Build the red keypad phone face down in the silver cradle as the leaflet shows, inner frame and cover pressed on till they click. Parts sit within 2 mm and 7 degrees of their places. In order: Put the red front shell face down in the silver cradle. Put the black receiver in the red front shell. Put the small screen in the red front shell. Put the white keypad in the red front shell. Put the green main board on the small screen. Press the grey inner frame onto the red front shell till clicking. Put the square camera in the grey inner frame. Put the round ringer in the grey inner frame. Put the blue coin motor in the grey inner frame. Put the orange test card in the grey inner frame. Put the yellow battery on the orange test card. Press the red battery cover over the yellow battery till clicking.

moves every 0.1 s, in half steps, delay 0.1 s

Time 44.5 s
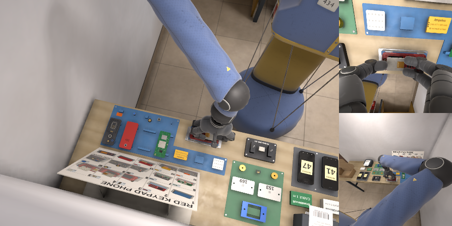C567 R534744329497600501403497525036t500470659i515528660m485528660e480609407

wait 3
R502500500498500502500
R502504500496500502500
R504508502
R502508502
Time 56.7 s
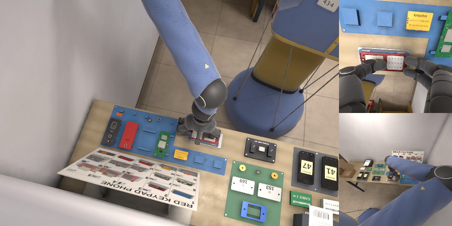C567 R521746333499600502403499525038t500469659i515529660m485530660e476611416

R490472499493536505500t500503500i500497500m500496500
R486478498491548505500t500499499m500499499
R481482496489556505500t500503497i500496498m500496498e489506525
R479486494486558504500t500499500i500499500m500499500e489506527
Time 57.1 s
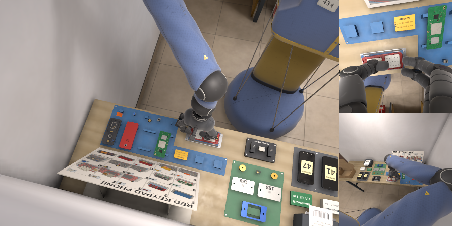C567 R519741332497600497412499547028t500474659i515524660m485524660e474610421

R479488494486558502500t500504499i500496499m500496499e487510530
R479490496486560502500t500500501i500501501m500501501e487514528
R479490494486560502500e489516523
R481492494486558500500t500499501e489516523
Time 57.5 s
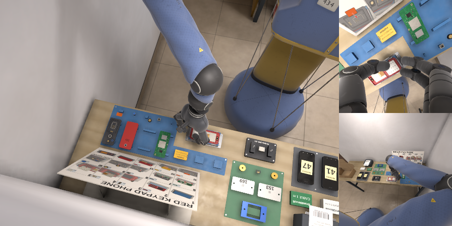C567 R513738331492599489441504581023t500476657i515521659m485522659e472611427

R481494494488558497500e488518521
R479494494487560495500e490516519
R477496495487560493500e492514519
R479496494489560491500
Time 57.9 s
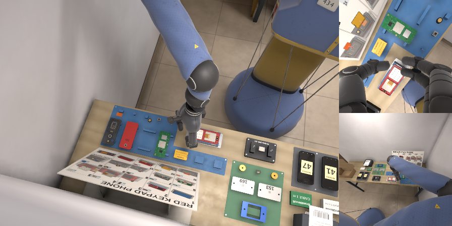C567 R508738329488598484482514597026t500475658i515523660m485523660e470614431

R479496494491560491500
R479496494493558491500
R477498495493558491500
R477498495493560489500e497512506
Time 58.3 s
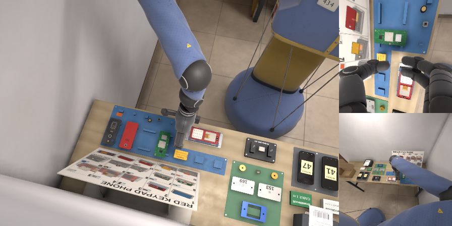C567 R503737328488598483527520594026t500475658i515523660m485523660e469617434

R479500494495560489500
R479500492499558488500
R479500492500558486500
R477502493500560486500
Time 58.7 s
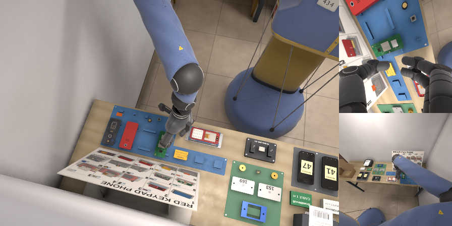C567 R498738327489598484567519572026t500475658i515523660m485523660e468619434

R477502495501560488500e499514492
R479504494503558488500e501512488
R481506492505558487500e502512482
R479508492507558489500
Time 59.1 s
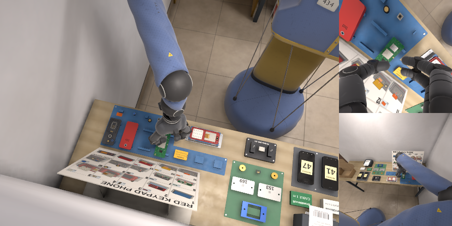C567 R492739325493599489593510535026t500475658i515523660m485523660e468622433

R477510491507558489500
R479514494509554489500
R481518496509548491500
R489518495506534495500
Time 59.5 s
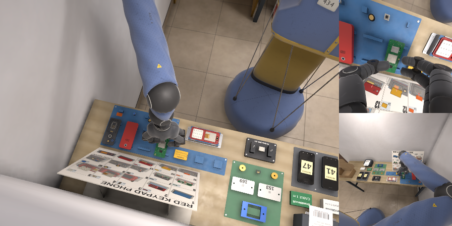C567 R487742323499600497600500493026t500475658i515523660m485523660e468625428

R496518496502520500500
R500510500502508500500
R500502502500502500500
hold
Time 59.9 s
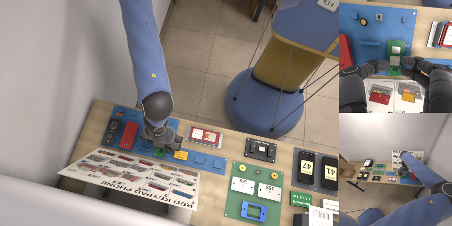C567 R486747323502600500597498475026t500475658i515523660m485523660e469629425

hold
hold
hold
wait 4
R502502500e503500492
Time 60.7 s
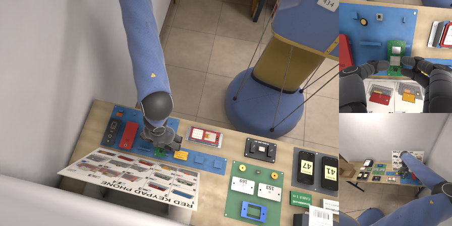C567 R485747323502600499597498475026t500475658i515523660m485523660e468629426

R502508500500500502500
R502512500
R502512502
R502510502
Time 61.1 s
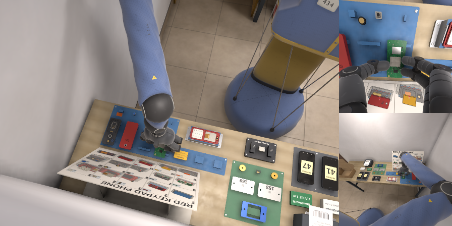C567 R485749323501600499597499475026t500475658i515523660m485523660e469629425

R502506502
hold
hold
hold
R502498500
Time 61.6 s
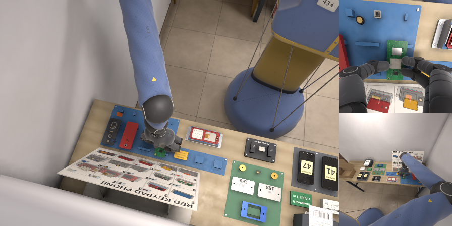C567 R485751323501600499597499475026t500475658i515523660m485523660e469630425

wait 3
Rt500505500i500495500m500495500
hold
Rt500505500i500495500m500495500
Rt500499500i500499500m500499500
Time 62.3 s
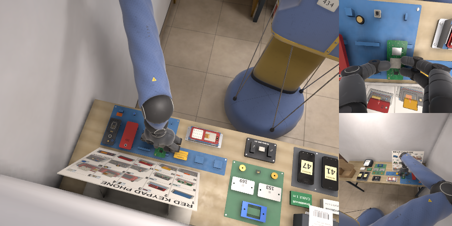C567 R485751323501600499597499475021t500478659i515521660m485521661e469630425

Rt500501499i500498499m500498499
Rt500503498i500497498m500497498
R502498502
Rt500504498
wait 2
R504484502
R506470501498498502500
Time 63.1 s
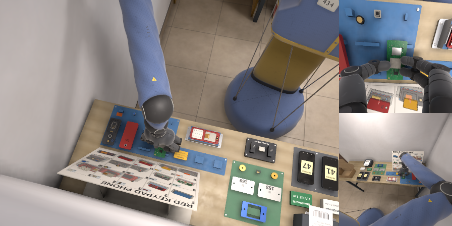C567 R485751323501600499597499475021t500478658i515521660m485521660e469630425

R515454504493488507500
R529446507489476509500
R541448509486462516500e496474533
R552458512484452520500e496474535
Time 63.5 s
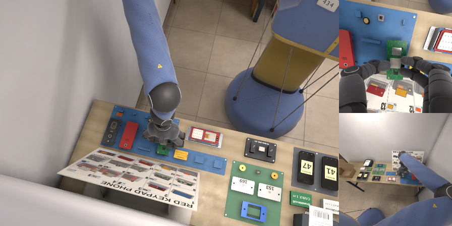C567 R489741323496600493599503488021t500478658i515521660m485521660e468626429

R556468514484448522500
R558478513488446521500
R558484512492444519500
R558490512498444516500
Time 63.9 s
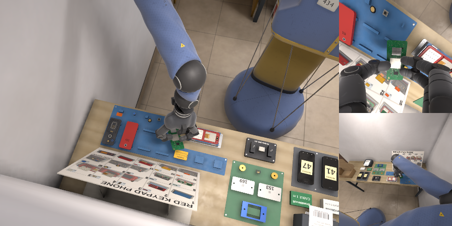C567 R502735326485596478593522531021t500478658i515521660m485521660e467621436

R560492513506444513500e505488489
R560494511511444511500e508484479
R557498510517444504500e509486473
R557504510520444500500e512492464
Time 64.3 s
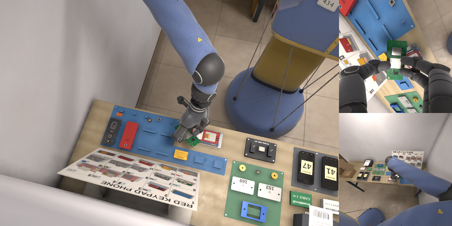C567 R514735328487597479569525568021t500478658i515521660m485521660e469618431

R555508508524446497500e513494456
R551512508525448493500e516498450
R547518507525452491500e516500450
R541524505523458489500e516504450
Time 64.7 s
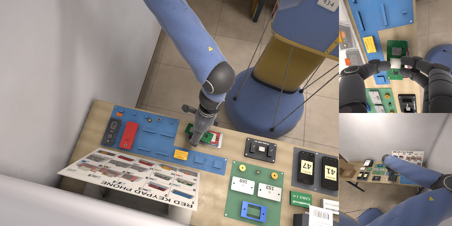C567 R524737330495599491542510590021t500478658i515521660m485521660e472616423

R529526503517472492500
R516524502509486495500
R506514503
hold
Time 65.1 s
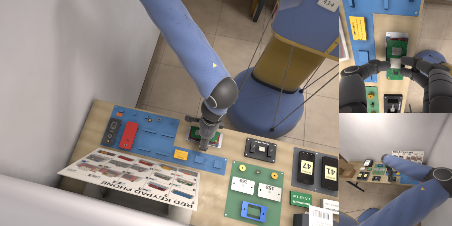C567 R529743331501600502525498597021t500478658i515521660m485521660e475617414

hold
hold
R504498500
hold
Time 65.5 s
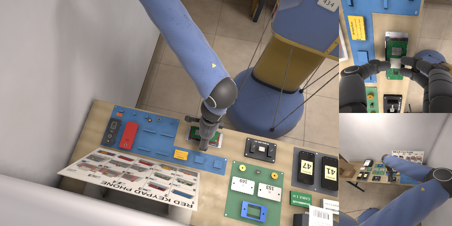C567 R529743331501600501525498597021t500478658i515521660m485521660e475617414

hold
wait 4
R504502502498498502500
R504506502
R504510500500500502500
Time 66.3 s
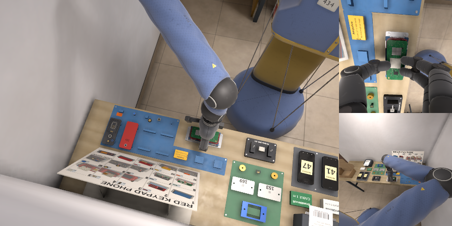C567 R529744331501600501525499597021t500478658i515521660m485521660e475618414

R502510500
R502508500
R502504502
R502502502
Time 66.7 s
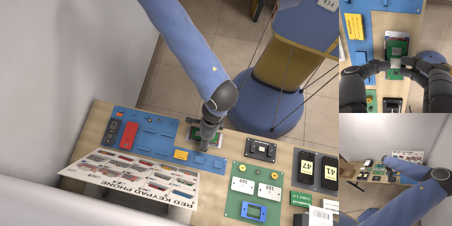C567 R529746330500600501525499597021t500478658i515521660m485521660e475619413

hold
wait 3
Rt500503499
Rt500501499i500499499m500499499
Rt500499500i500501500m500501500
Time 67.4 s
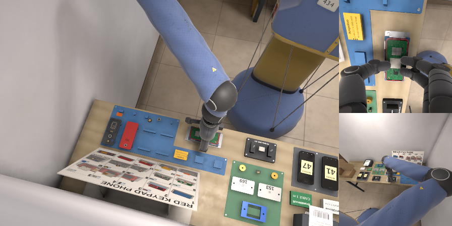C567 R529747331500600501525499597021t500478658i515521660m485521660e475619413

Rt500498500i500502500m500502500
Rt500497500i500503500m500503500
Rt500498500
hold
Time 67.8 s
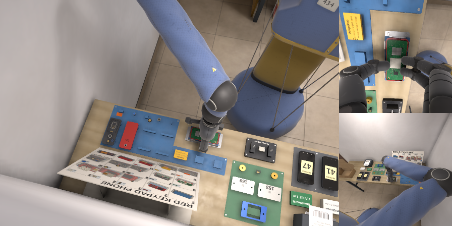C567 R529747331500600501525499597025t500475658i515523660m485523660e475619413

hold
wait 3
R502486502t500495500i500505500m500505500
R498472502496504502500
R476462505489514505500
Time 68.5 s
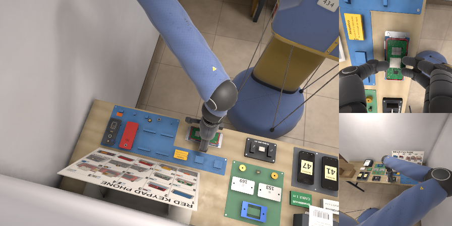C567 R529745331500600501525499597030t500473658i515526660m485526660e475619413

R451460508483524508500
R427466510475534513500e472498588
R411472510470544516500e471508596
R405478511467548514500e471518600
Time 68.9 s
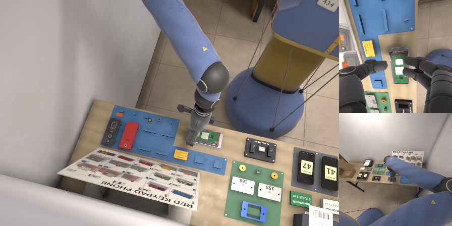C567 R516738332491599486544516589036t500470658i515528660m485528660e471617426

R401484511469548512500e475526595
R401490511473546507500e480530587
R398492510478546503500e485528576
R398492510484548498500e487526566
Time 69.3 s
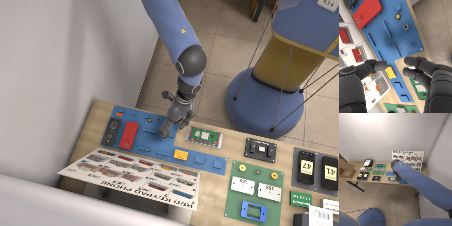C567 R494736334478593472569536563036t500470658i515528660m485528660e465621446

R396496508487548493500e492526549
R398498508493546489500e494518537
R398500508498546484500e497512523
R396502508504548479500e498510502
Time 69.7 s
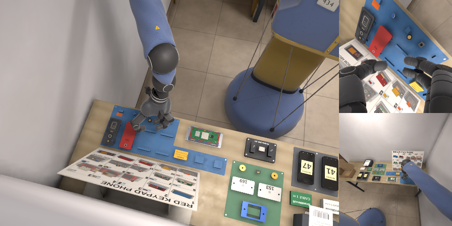C567 R471735336475593473589533531036t500470658i515528660m485528660e464626457

R396504506507548475500e500506484
R398508504511548473500
R400514505515546472500
R408522506517542472500
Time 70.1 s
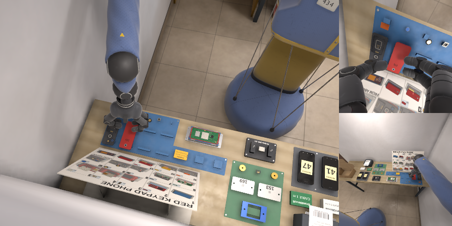C567 R448738338487598487599513498036t500470658i515528660m485528660e464627455

R422526505517536476500
R450526502513524486500
R478522501506512495500
R494510505502504500500
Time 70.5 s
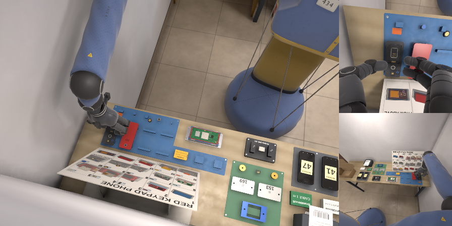C567 R434744339502600499597498476036t500470658i515528660m485528660e465630441

R502500502
R504496500
hold
hold
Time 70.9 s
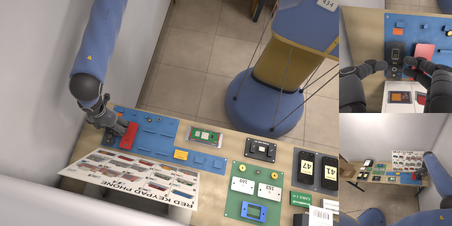C567 R433745339501600499597498475036t500470658i515528660m485528660e465631440

hold
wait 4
R502502502
R500506504
R500510504
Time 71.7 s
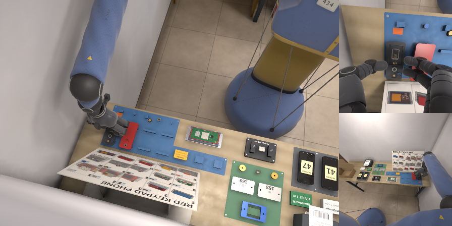C567 R433746339501600499597499475036t500470658i515528660m485528660e465631440

R502510502e501504492
R502508502
R504504500
hold
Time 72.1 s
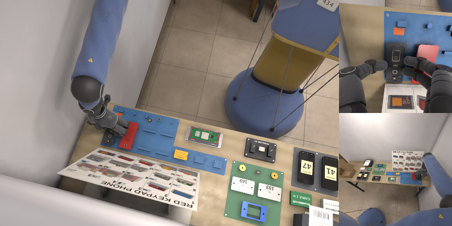C567 R433749339501600499597498475036t500470658i515528660m485528660e465631440

R502498502
hold
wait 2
Rt500506500i500495500m500495500
hold
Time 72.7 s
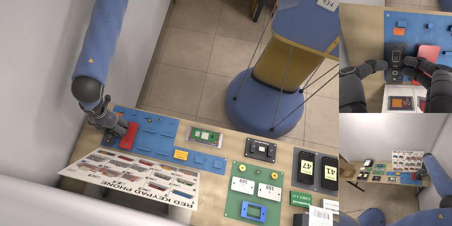C567 R433749339501600499597499475036t500470658i515528660m485528660e465632440

Ri500495500m500495500
Rt500499500i500499500m500499500
Rt500501499i500498499m500498499
Rt500503498i500497498m500497498
Rt500504498i500496498m500496498
hold
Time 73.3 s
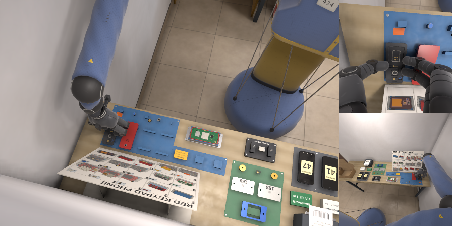C567 R433749339501600499597499475030t500473659i515525660m485525660e465632440

Rt500505498i500495498m500495498
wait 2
R504484502
R506470501500498502500
R524454499495490507500
R548444497489480513500
